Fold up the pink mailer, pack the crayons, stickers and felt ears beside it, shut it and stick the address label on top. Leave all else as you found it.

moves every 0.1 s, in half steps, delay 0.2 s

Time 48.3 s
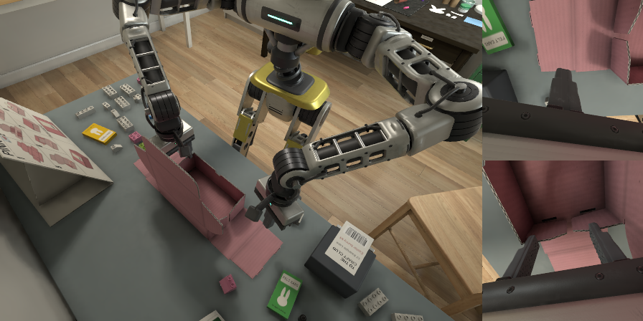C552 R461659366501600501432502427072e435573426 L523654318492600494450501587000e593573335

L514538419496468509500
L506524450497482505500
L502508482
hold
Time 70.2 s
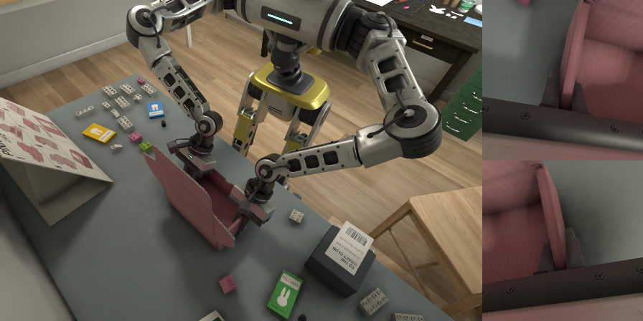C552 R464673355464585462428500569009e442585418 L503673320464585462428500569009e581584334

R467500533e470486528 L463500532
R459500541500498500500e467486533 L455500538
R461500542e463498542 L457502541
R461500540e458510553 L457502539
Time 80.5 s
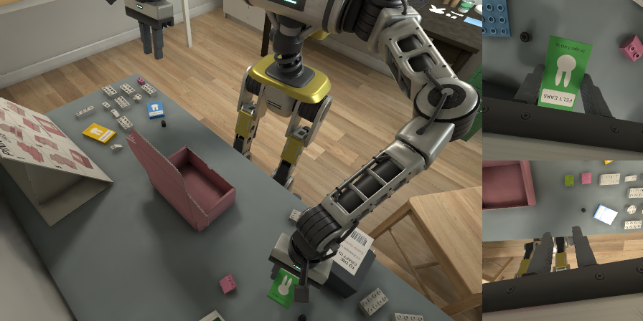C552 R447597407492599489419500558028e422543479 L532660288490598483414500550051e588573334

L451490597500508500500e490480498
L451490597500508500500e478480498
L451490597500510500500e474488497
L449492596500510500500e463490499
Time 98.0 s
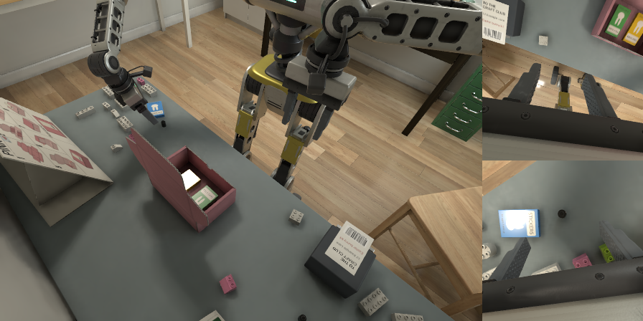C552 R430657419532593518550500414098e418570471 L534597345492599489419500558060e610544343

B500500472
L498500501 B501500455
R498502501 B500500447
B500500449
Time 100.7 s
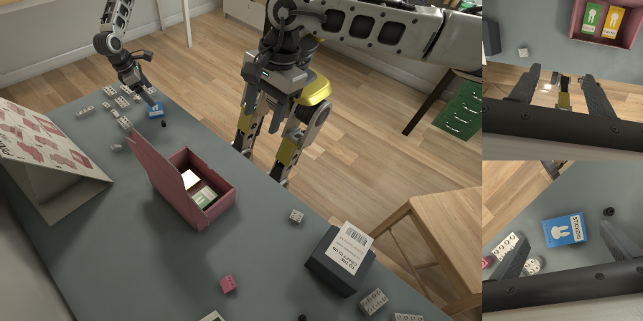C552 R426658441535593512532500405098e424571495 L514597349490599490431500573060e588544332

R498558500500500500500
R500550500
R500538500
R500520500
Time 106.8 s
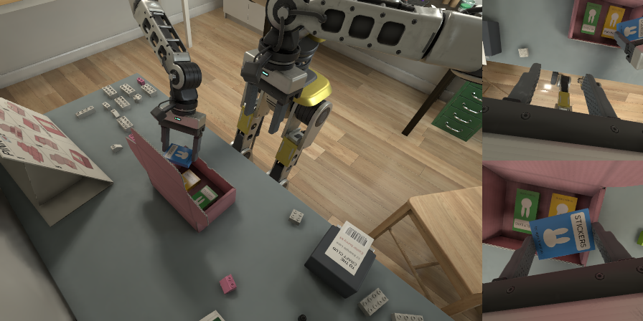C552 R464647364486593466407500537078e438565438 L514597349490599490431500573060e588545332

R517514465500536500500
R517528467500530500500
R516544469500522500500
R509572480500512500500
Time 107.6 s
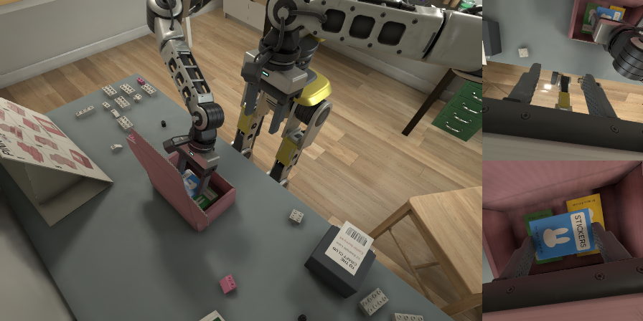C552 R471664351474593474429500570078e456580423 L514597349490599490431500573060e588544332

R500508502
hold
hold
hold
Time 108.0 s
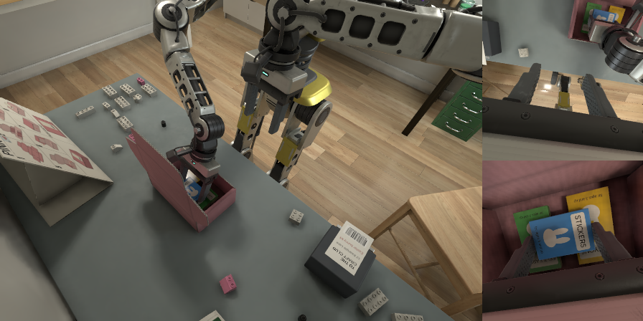C552 R471671351474593473428500570078e458584422 L514597349490599490431500573060e588544332

R500500500500500500509
hold
hold
hold
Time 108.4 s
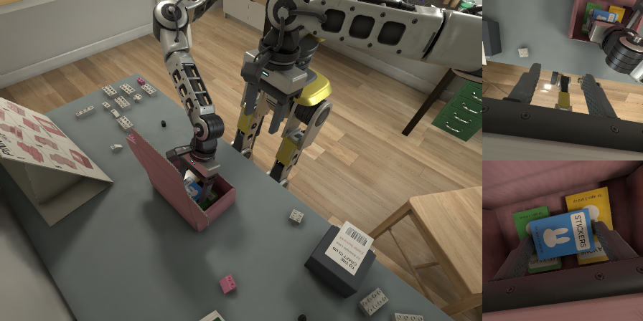C552 R471671351474593473428500570087e458584422 L514597349490599490431500573060e588544332

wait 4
R500454500 L493506488500514506500
R500412500 L484514475499528512497
R496400507500498502500e468428513 L483518471500532516500
R494412517501492502491 L482516473500532516500
R492430523503480503500 L480516472500532516500
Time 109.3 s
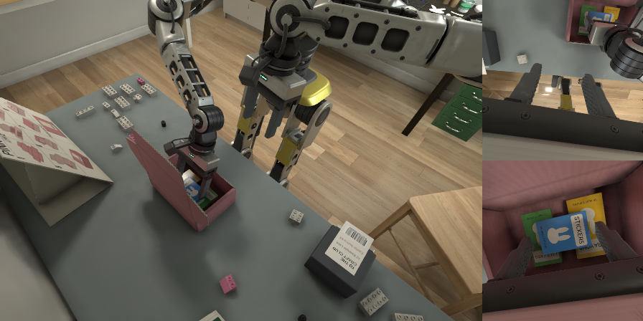C552 R471661351474593473428500570087e455578423 L512599346485598492439497580057e590547332

R491450527505470505487 L481516470500532515496
R491460529507466506500 L481516470499530514500
R488464532507466506492 L480516472498530516500
R485464533504466507500e470458536 L482516473500532516500
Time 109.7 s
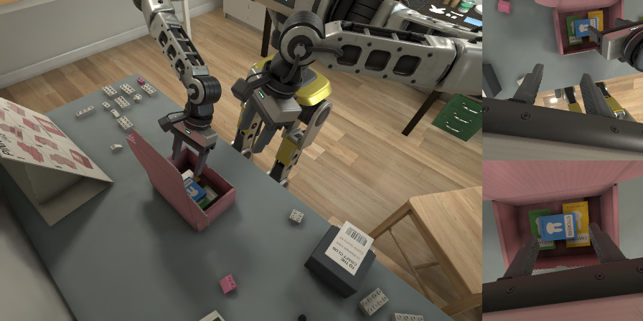C552 R469646355475593471421498561070e447566428 L508602341473596497458491591053e595553332

R487464534504464507492 L482516473500532516497
R483466533506464508500 L481516470500532516500
R481466528507466506492 L481514470500532516500
R476468521507466506500 L480516472500532515500
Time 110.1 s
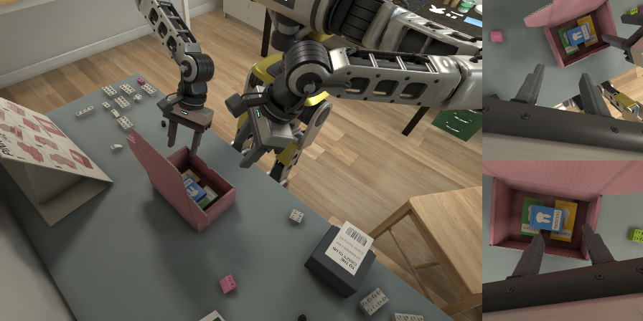C552 R466637363478592468407490535054e441557435 L504606334460592506485488598050e598557332

R473468516507466506493 L482516473499532514497
R468470511506466508500 L480516472498532516500
R464472505504464507492 L480516472500532516500e481510493
R459472498505464505500 L482516473500532516500e475510492
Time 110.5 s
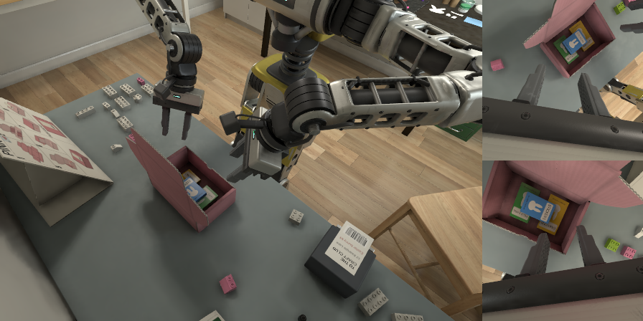C552 R461630368483593468402485509039e436552443 L499610327453587516511487599047e596560331

R456472495507466506492 L482516473500532516496e471514491
R456472493506464508500 L483518471498532516500e469516492
R455472491504464507492 L481518470499534514500
R454474493504464507500 L480516472499534514500
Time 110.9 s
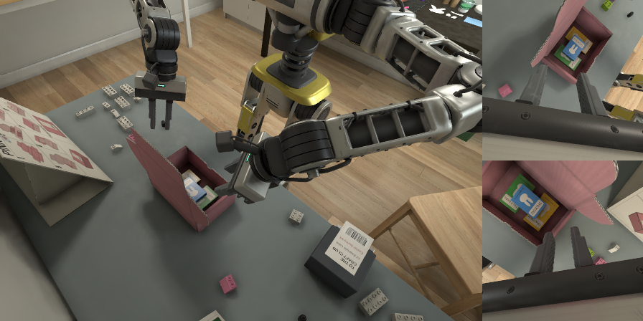C552 R453623368487594467404480482023e433549449 L495613321448580529536490593043e592563330

R454472493504464507493 L480514472500532516497
R456474493506464508500e499496506 L482516473500532516500
R455474491506466508493e500498502 L482516473499530514500
R455472491504466507500 L490510483499518510500
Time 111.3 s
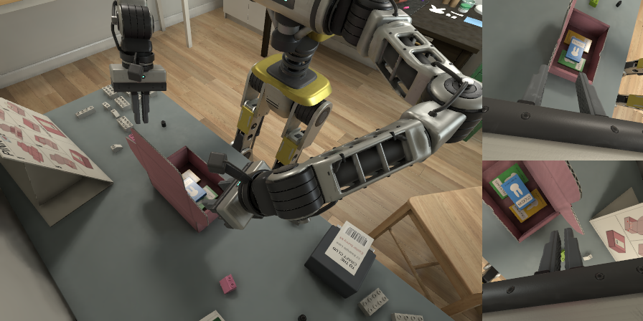C552 R443617367491594467413476456007e431550453 L491617315448574542558495581040e582567328

R458476494505466505500
R476484498503478505500 L500500500
hold
hold
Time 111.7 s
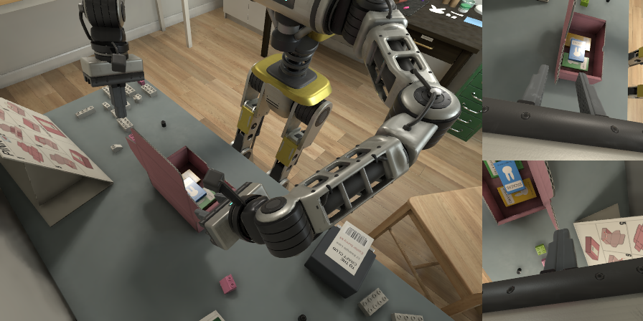C552 R433611365495595469429475434000e431550453 L489619311449570550570500572040e574571327

hold
R507504465 L481526520
R515506432 L460554537500500500497
R534506422e544506424 L452568544
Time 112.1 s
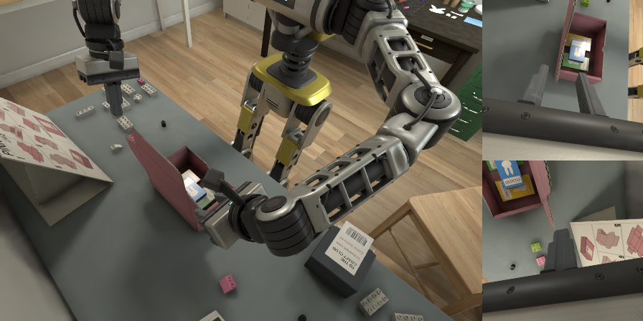C552 R432611365494595469431474432000e431550453 L489619311449570549570500572040e574571327

R548504432 L454564542500500500492
R558502441 L459556541e466520504
R557504446 L464546534
R536502466 L479528519
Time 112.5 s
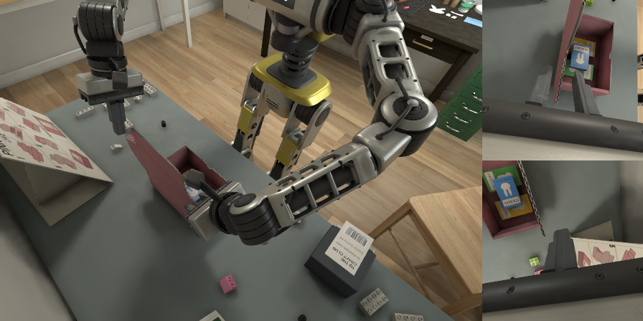C552 R439612350495595470431474432000e439552438 L479632320449570550570500572030e568577328

hold
hold
L500498500500500500470
hold
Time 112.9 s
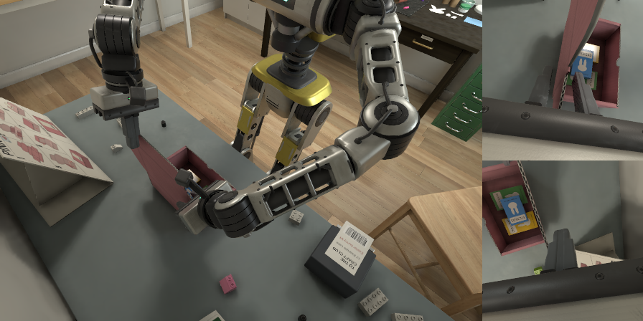C552 R447612342494595470431474432000e446554431 L474638325449570550570500572030e564579329

hold
R500500500
hold
hold
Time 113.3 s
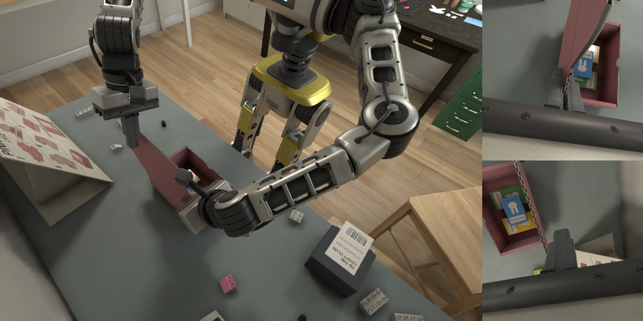C552 R446612342494595469431474432000e446554431 L474638325449570550570500572003e564579329

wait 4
R510496511
R521494522
R524498527
R526504527e487484519
R529514530e490482516 L500500498
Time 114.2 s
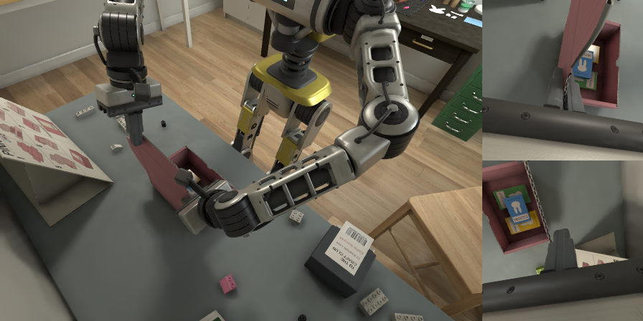C552 R449612345494595469431474432000e444553433 L474638325449570550570500572003e564579329

R529524530e490490514
R526538527e489508510 L500500498500498498500
R523548524e490516508
R521552524e493514504
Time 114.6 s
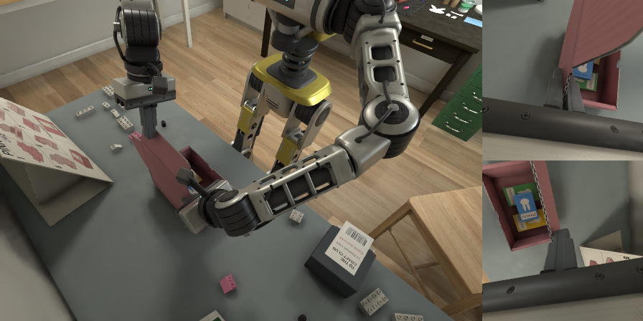C552 R455613350494595468431473432000e441549437 L474638325449570549570501571003e564579329

R519552523
R515550520
R513548516
R503546505
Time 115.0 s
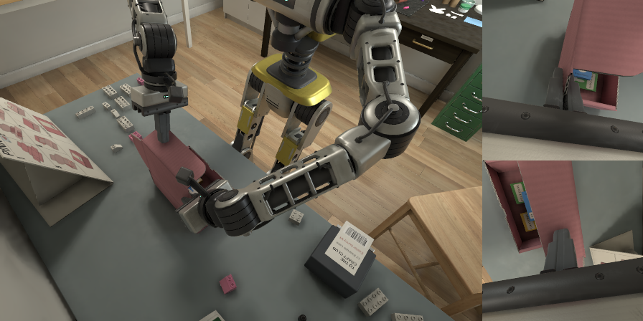C552 R459622355494595468431473432000e440551438 L474638325449570549571502571003e564579329

R493542494
R488538489
R487530486
R485524486
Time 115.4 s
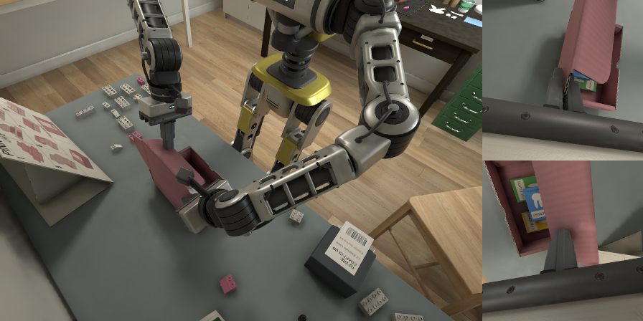C552 R460630356494595468431473432000e439556438 L474638325449570549570501571003e564579329

R485518486
R490512489
R498506501500502500510
R505496538500500498509e481482528
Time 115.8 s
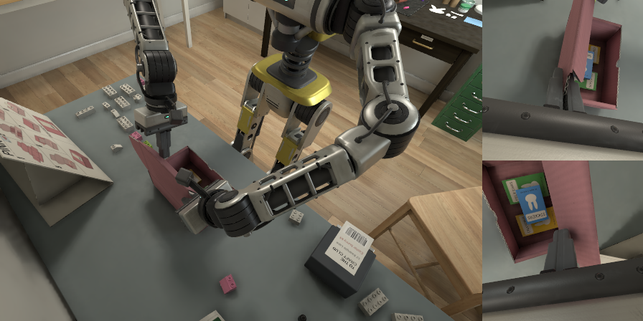C552 R457634353494595469431474432000e440559436 L474638325449570550570500572003e564579329

R504486573500498494515e462466559
R488478581494498482500e446480590
R467476572489496470514
R450474560488494466500
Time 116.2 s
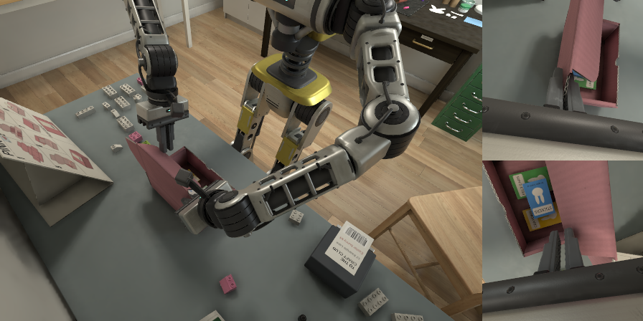C552 R458633361496595469431475432012e436556442 L474638325449570549570500572003e564579329

R438474548487494464506 L500500500500500500521
R426474525488494464500
R411476500490494466506 L502500499500502498521
R410480481491494469500 L511496488499502498500
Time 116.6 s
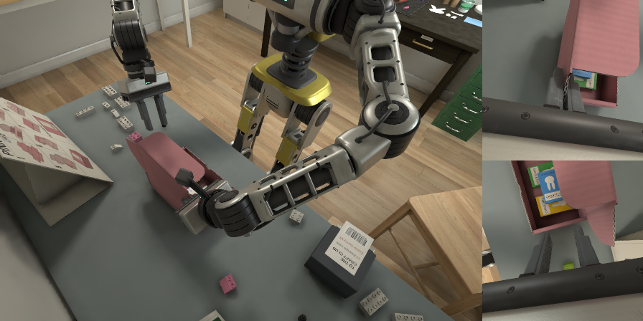C552 R448628374520590461429486431032e425561465 L474638325449570549569500572004e564579329

R416484475491494469500 L522494479495500497500
R445488482493496480500 L530490472495500495500
R477496492496498493500 L530490471495500495500
L530490471495500495500
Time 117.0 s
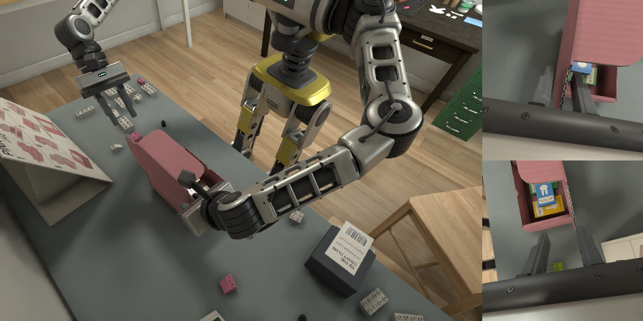C552 R429623372543579456430499429038e425571465 L477637323450572548570500572025e566578328

L530490471495500495500
R498500500 L522492479497500495500
L510498492499500498500
hold
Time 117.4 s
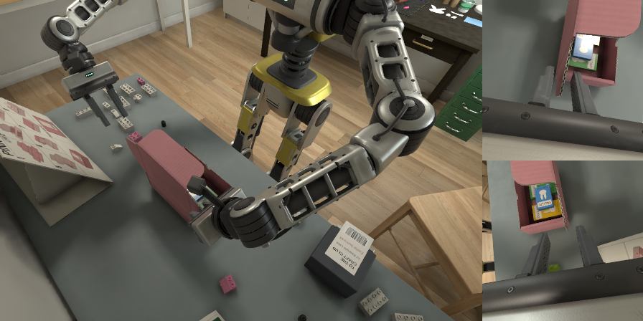C552 R427622371546576455431500428038e426573463 L483635316453576545570500572025e569576328

L500500500
R500500500500500500497
R506514491500500500497e502498490 L498502500
R518532480 L498504500500498500500
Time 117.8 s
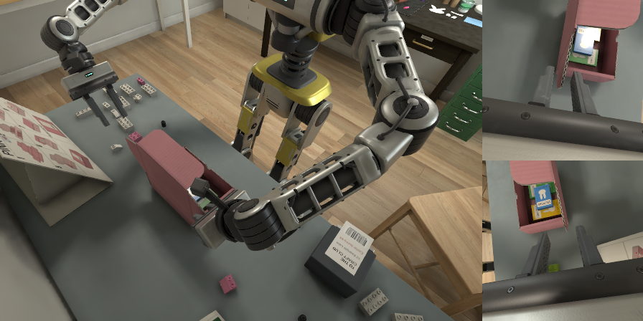C552 R426622371546577455430500428038e426572463 L485635315454577545570500572025e569575328

R524540471500498500500 L495508503
R524544469500498500491 L494510507500498500500
R524544471 L494508507
R525544475 L498504501
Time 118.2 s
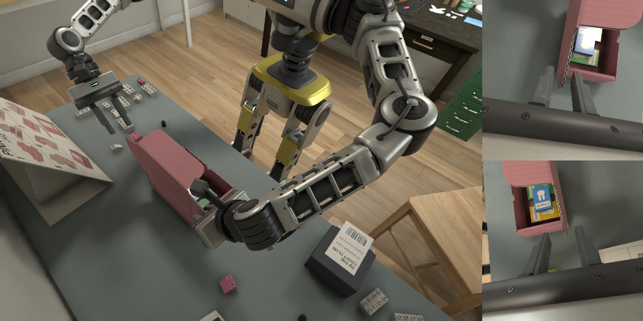C552 R429627368546577455431500428035e427574459 L484635315453577545569500572025e569576328

R517530482500500500500
hold
R502500499
R500500502500500500474 L500500500500500500475
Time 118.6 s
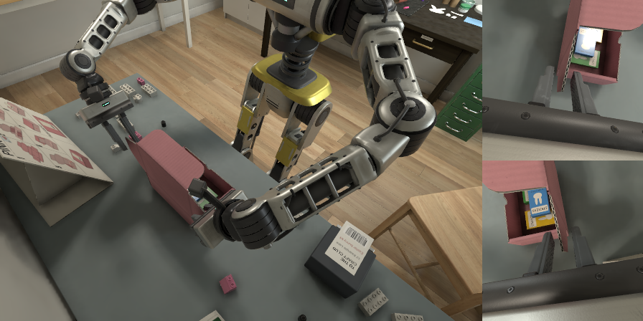C552 R434636362547576456431500427026e430579454 L484637316453577544569500573025e569576328

hold
R500500500
hold
hold
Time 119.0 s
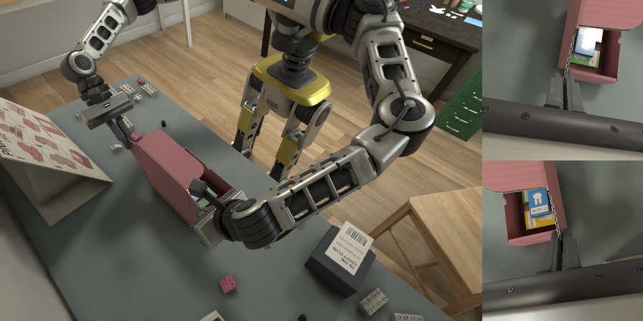C552 R434637362547576456431500427002e430580454 L484637316453576544569500573002e569576328

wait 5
R503500503500516500500 L503500505500484500500e527488499
R509500506500532500500 L506500510500468500500
R512500509500538500500 L507500512500462500500
R513500507500538500500e484470539 L507500512500462500500
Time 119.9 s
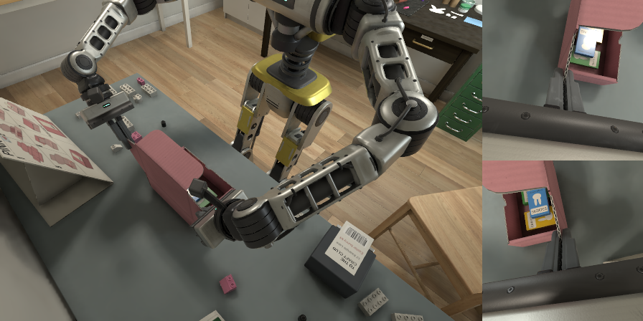C552 R435637362545577454428500431002e429579455 L484637316451577542565500576002e571575328

R511500505500538500500e488462524 L505500512500462500500
R511500505502540500500 L505500514500462498500e531476502
R512500503502540500500 L503500513500462498500
R512500503502538500500 L501502511500462498500
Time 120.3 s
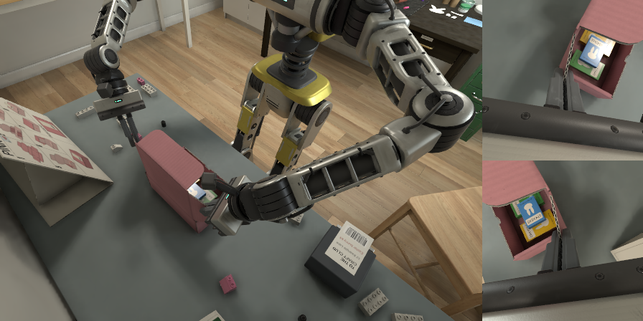C552 R437637364529576442411499454002e426573464 L485637318441576526541501591002e582572328

R512502501502534500500 L501502511500464498500
R510502501502532500500e509460482 L501502511500466498500
R512502501502532500500e502494492 L501502511500468498500
R512502501502536500500e499514496 L499502512500466498500e502494500
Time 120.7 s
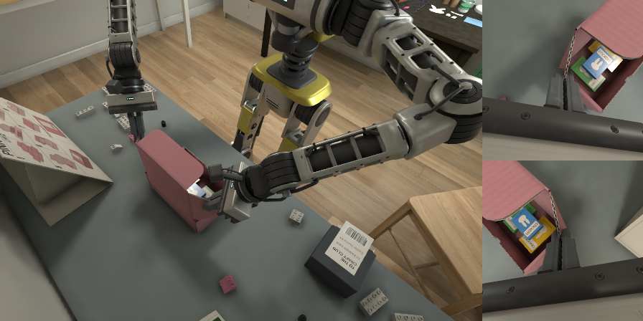C552 R440637365512576436402500481002e426561463 L486637321436576508513500599002e587567328

R511502499502538500500 L499502514500464498500
R512502495500538500500 L499504512500462500500
R510502494500538500500 L495502511500462500500
R510502494500538500500 L493502511502462499500
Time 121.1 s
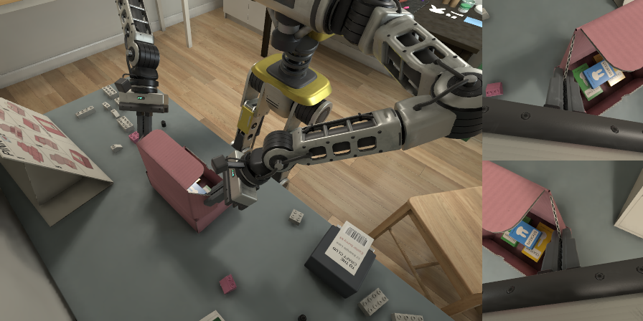C552 R442637365495577436400500508002e426562462 L486636324436577491487500599002e587565329

R510502492500538500500 L493502511502462500500
R510502492500538500500e517514459 L493502511500462500500
R510502492500538498500 L491502510500462498500
R510502492500538498500 L492502508500462498500e452506496
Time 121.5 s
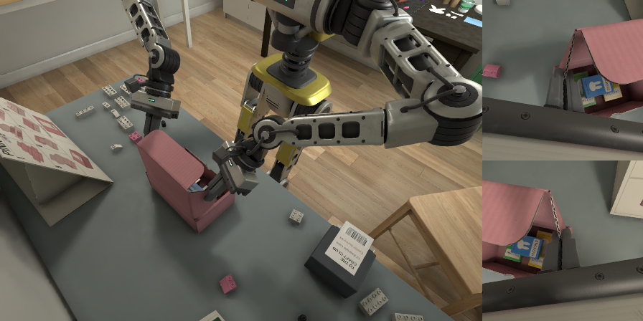C552 R445637365479576439405500533002e427568457 L486636326440576476462500593002e584569328

R510502494500538502500 L493504511500464502500
R513504497495536505500 L497506512495466505500
R515508500489530510500 L500508515489468510500
R516510504484526513500 L504512516486474515500
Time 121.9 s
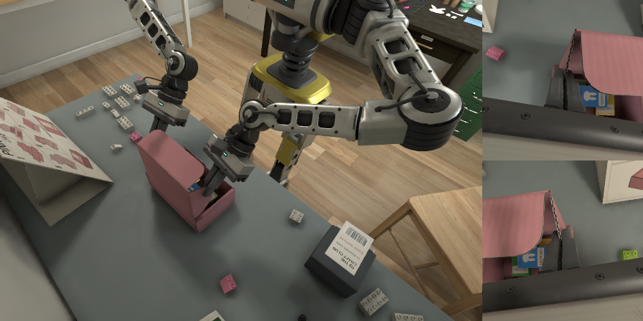C552 R447637363462576447419500558002e432570448 L484636328449576459437500578002e575572327

R516514510479518517500 L508516517482482520500
R515518514476508521500e517532484 L513518516478492523500
R515520516473502524500e516530485 L515522516476498523500
R515522516475500525500 L515522514474500522500
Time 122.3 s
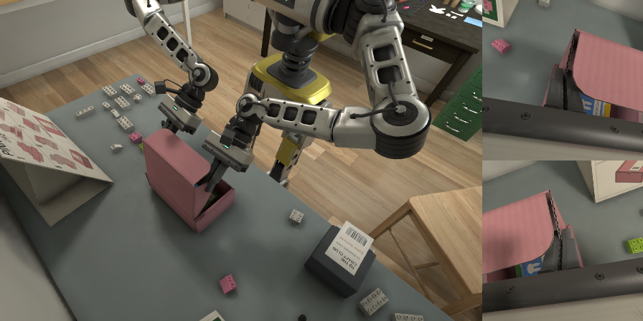C552 R451638364443564449434502575002e436577442 L485638332452564440421498562002e569580328

R515524514475502525500 L515524514474500522500e491542512
R513526514475502525500 L515526514476498523500e486544515
R511526513475500525500 L514526512476498523500e485548519
R510526511475500525500e529564501 L510528511476500523500e486548521
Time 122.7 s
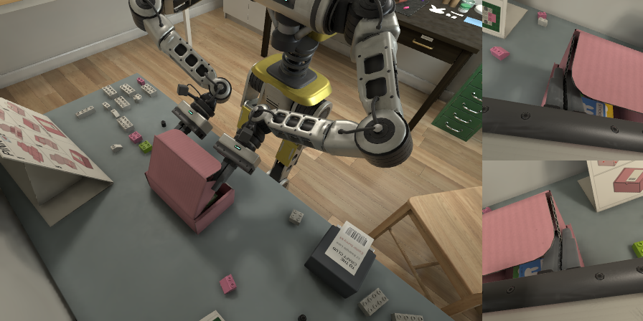C552 R454643368433541439434505575002e440585438 L488643336442540429422496562002e568589331

R508526510476500523500e528572513 L510526511476502523500e490550524
R508526510478498523500e527566515 L508526508476502521500e499552527
R504520507485498519500e522546512 L507520506482502514500e505542522
R503510503494500509500 L503510503
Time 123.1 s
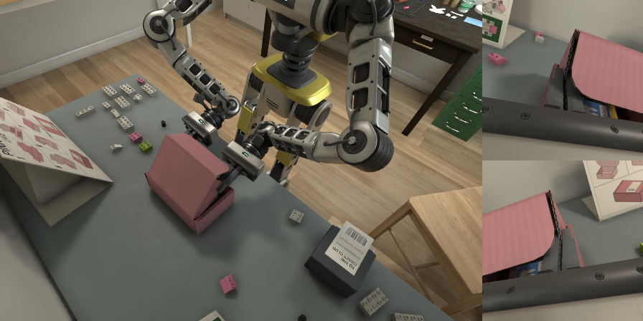C552 R457648370428515433433507574002e447598438 L491648338437514424423493563002e565600336

L500502500500500500500
hold
L500502500
R500502500500500500520
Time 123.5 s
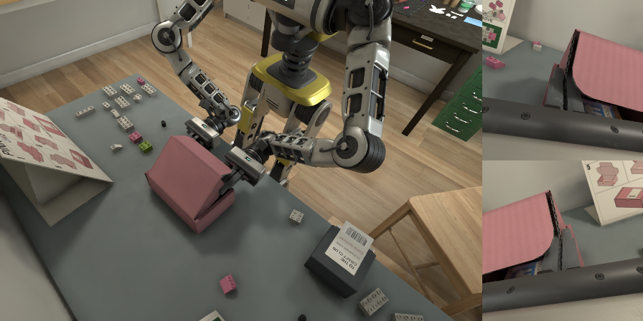C552 R457651371427504431432507573002e450604440 L491651339436503424424493564002e566606338

hold
hold
hold
R512498517e497512514
R537496551e496536538
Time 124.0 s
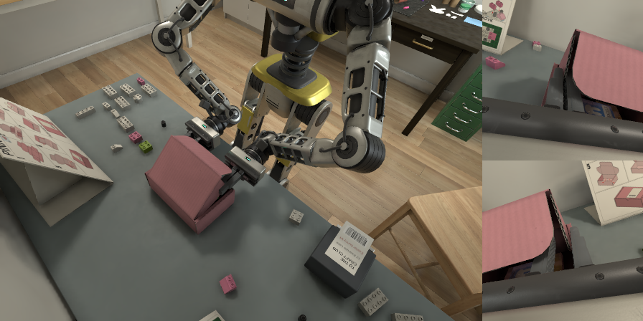C552 R457651371427503431432507573022e450604440 L491651339436503424424493564002e566606339

R529492571502500499500e484538562
R492484572504500499500e464518578
R468482554511498499504e454498575
R474486529524494496500e458486560
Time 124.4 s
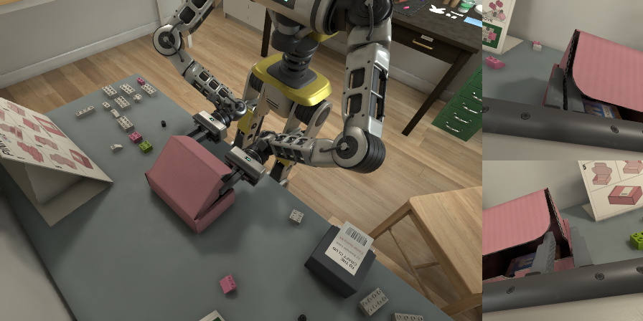C552 R463650380428505431432506573022e448610447 L491651339436503424424493564002e566606338

R487486509531492493503e465478539
R493486504533490494500e470468521
R493486502533490492504e470460511
R491488502533492492500
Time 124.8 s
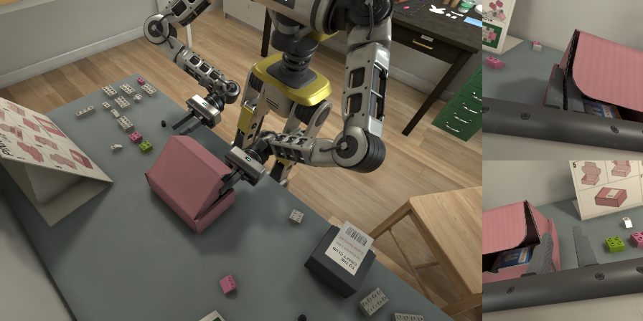C552 R458646388431518430429498570029e439608460 L491651339436503424424493564002e566606338

R494486500535492492503
R496486501535490492500
R496486501533490492504
R494486499533492492500
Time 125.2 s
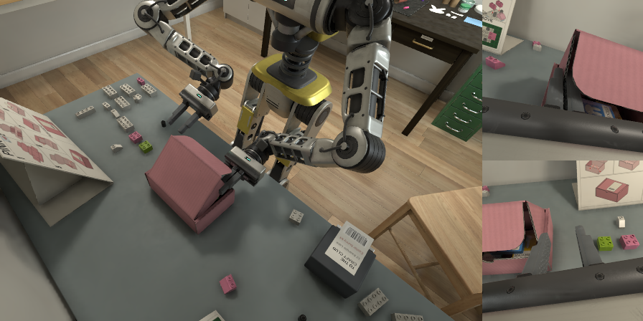C552 R456643388437540433424485563036e433599462 L491651339436503424424493564002e566606338

R496484499533490494505e485454494
R499484498530484495500
R499486498530480497505
R497486497530480497500
